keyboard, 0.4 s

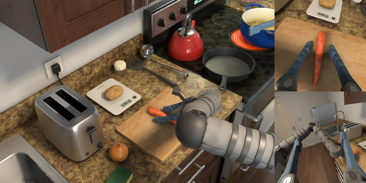R 403 543 885, -82 7 -57, -56 10 82, 124. L 69 938 944, -64 64 43, 56 0 83, 57. Camera 981, -3 65 76, 100 4 0

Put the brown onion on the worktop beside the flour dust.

L> d2 r11 s2
